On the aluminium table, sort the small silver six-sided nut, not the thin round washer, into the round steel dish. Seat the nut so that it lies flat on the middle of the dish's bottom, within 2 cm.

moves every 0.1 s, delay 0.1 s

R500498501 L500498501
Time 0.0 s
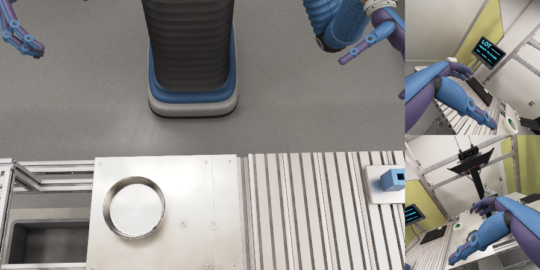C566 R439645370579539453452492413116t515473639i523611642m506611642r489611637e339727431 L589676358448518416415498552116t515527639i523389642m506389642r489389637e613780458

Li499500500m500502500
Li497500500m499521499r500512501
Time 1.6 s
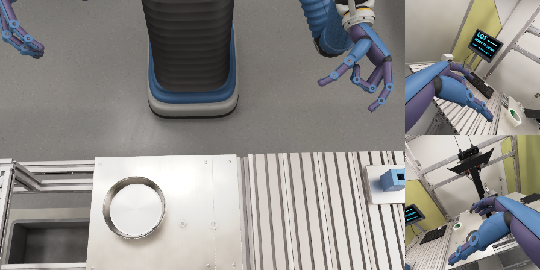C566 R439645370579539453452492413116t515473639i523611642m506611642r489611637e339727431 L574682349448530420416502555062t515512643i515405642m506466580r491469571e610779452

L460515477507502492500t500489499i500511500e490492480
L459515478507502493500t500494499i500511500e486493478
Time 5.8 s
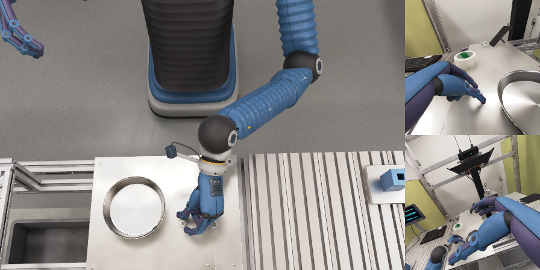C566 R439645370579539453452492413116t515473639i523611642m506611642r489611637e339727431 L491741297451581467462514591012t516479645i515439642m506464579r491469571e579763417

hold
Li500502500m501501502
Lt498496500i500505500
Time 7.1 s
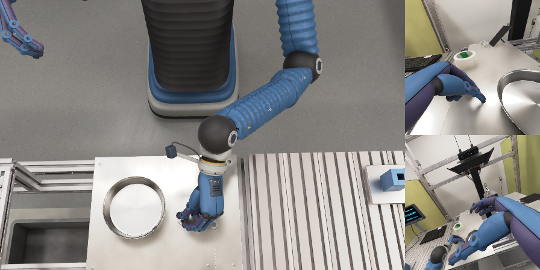C566 R439645370579539453452492413116t515473639i523611642m506611642r489611637e339727431 L490741297451581467462514591003t517477645i516453641m506464578r491468568e579763417

L500488501i500504498m500501496r500499497
L498476501t499492500i501507497m500501496r500499497
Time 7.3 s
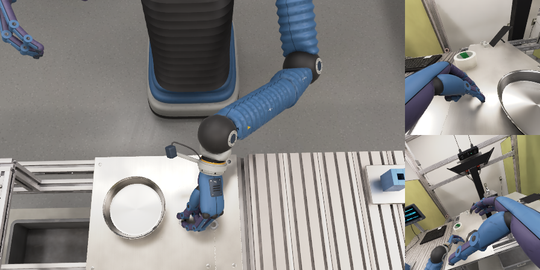C566 R439646370579539453452492413116t515473639i523611642m506611642r489611637e339727431 L490741297451581467462514591003t517476645i516453641m506464577r491468567e579763417

L496466503t499492500i502509496m500500496r500499497
L493467504t499494500i501507497r500499497e494485486
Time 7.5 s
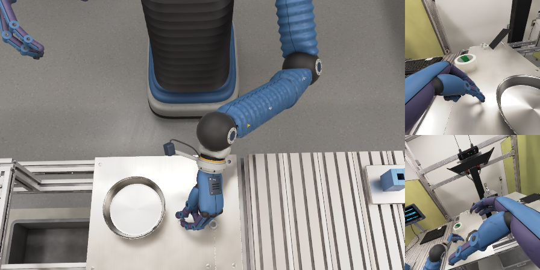C566 R439646370579539453452492413116t515473639i523611642m506611642r489611637e339727431 L490735297451581467462514591002t517475645i515453641m506464576r491468564e578762416

L492474504m501500496r500499497
L495486502r500499497
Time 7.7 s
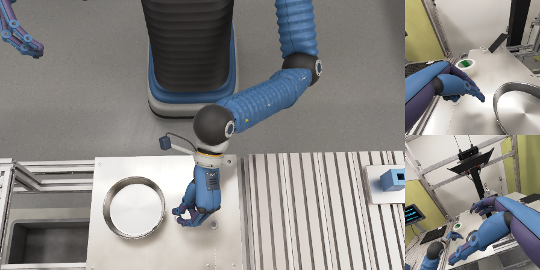C566 R439645370579539453452492413116t515473639i523611642m506611642r489611637e339727431 L488728298451581467462514591002t517475644i516453641m506463574r491467562e577758413

Lm500500496r500499497
L501498501
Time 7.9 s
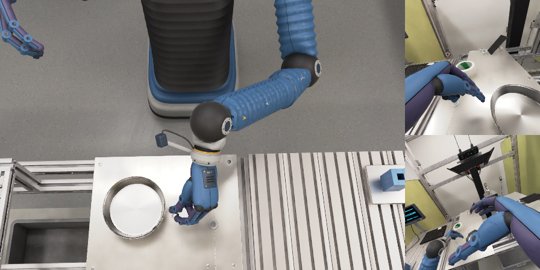C566 R439646370579539453452492413116t515473639i523611642m506611642r489611637e339727431 L487726298451581467462514591002t517475644i515453641m507463574r491466560e576757411

hold
L500497502m500500496r500499500
L492492503e501491494
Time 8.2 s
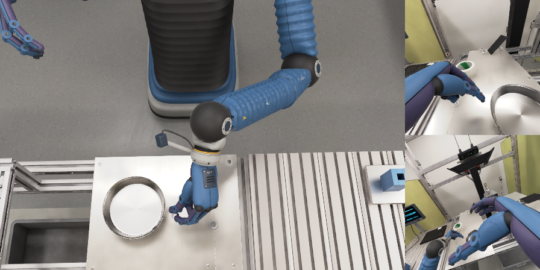C566 R439645370579539453452492413116t515473639i523611642m506611642r489611637e339727431 L487726298451581467462514591003t517475644i515453641m506463572r491466559e575757411

L483487506501500500500e502482487
L472485509e499476483
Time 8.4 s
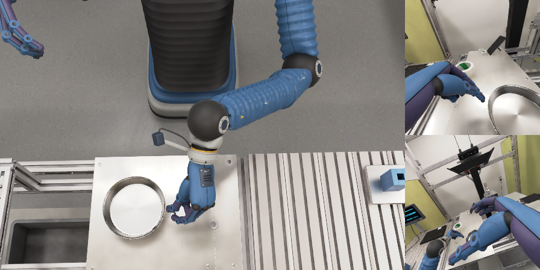C566 R439646370579539453452492413116t515473639i523611642m506611642r489611637e339727431 L485725298451581467462514591003t517475644i515453641m506463571r491465559e576755410

L463489511502501501500e493477483
L460500512502501501500e484489489
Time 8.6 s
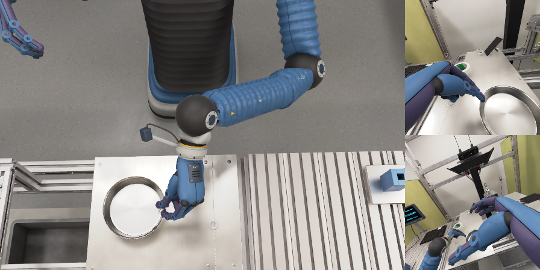C566 R439645370579539453452492413116t515473639i523611642m506611642r489611637e339727431 L477722301451581468462513591003t517475644i515453641m506463571r491465559e576750407

L464515511503500501500m500500497e478503497
L475524508
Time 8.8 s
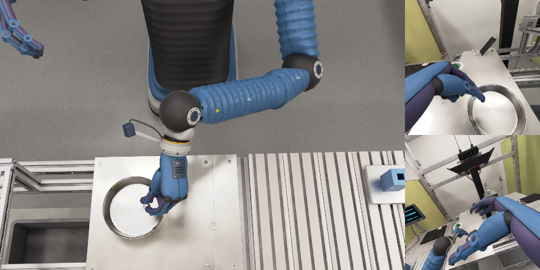C566 R439646370579539453452492413116t515473639i523611642m506611642r489611637e339727431 L469723303450581469462511592003t517475644i515453641m506463571r491465559e573747404

L486524505501500501500
L495522503
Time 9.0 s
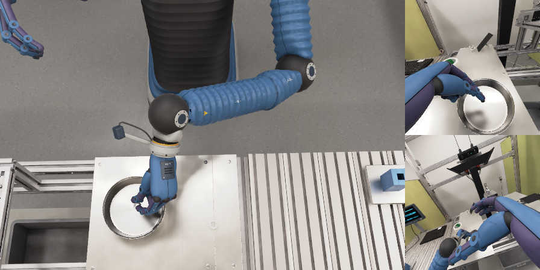C566 R439646370579539453452492413116t515473639i523611642m506611642r489611637e339727430 L464729304450582471462510592003t517475644i515453641m506463570r491465559e569749405

L498517502
L500510501
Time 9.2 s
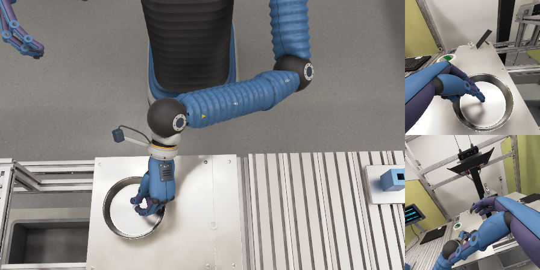C566 R439646370579539453452492413116t515473639i523611642m506611642r489611637e339727430 L463733305450582471462509592003t517475644i515453641m506463570r491465559e569752407

L500505501
L501502501501500500500
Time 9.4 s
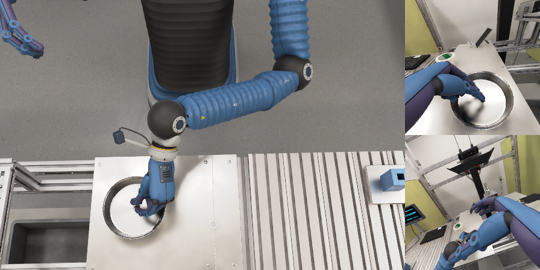C566 R439645370579539453452492413116t515473639i523611642m506611642r489611637e339727430 L463736305450581471462509592003t517475644i515453641m506463570r491465559e568754408

hold
hold
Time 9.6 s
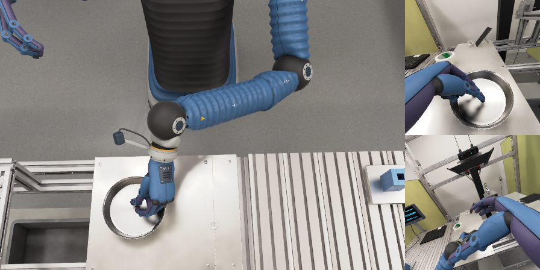C566 R439645370579539453452492413116t515473639i523611642m506611642r489611637e339727430 L463737305450582472462509592003t517475644i515453641m506463570r491465559e568754408

Lt499495500i501506498
L501499501t499498500i500502499m500500499
Lt500501500i500499500m500500499
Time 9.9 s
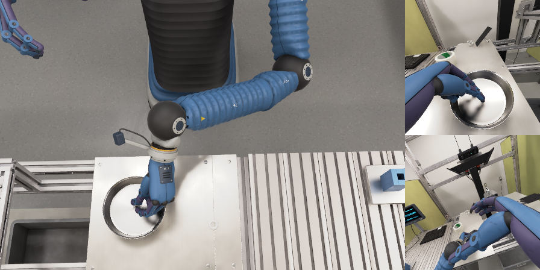C566 R439646370579539453452492413116t515473639i523611642m506611642r489611637e339727430 L463737305450582472462509592003t517475644i515453641m506463570r491465559e568754408

L501498501m500500499
L501497501t500501500i500499500m500500499
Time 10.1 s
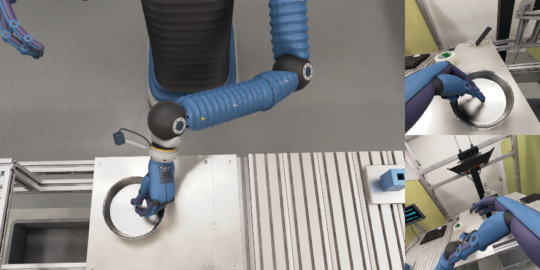C566 R439645370579539453452492413116t515473639i523611642m506611642r489611637e339727430 L463737305450582472462509592003t517476644i515452641m506463570r491465559e568754408

L501495501t500502500i500498500
L501489501t500503500i500497500e500494496
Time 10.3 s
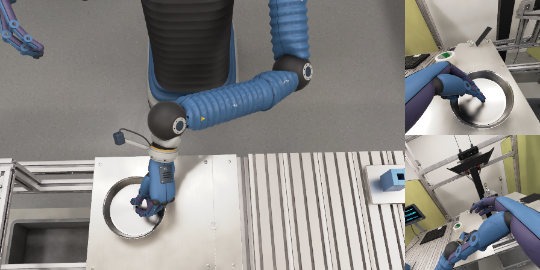C566 R439646370579539453452492413116t515473639i523611642m506611642r489611637e339727430 L463737305450582472462509592004t517476645i515452641m506463570r491465559e568754408

L502481502t499507500i500490500m500500502r500502504e501491494
L506470505t498510500i500485501m500502507r500503507e502488493
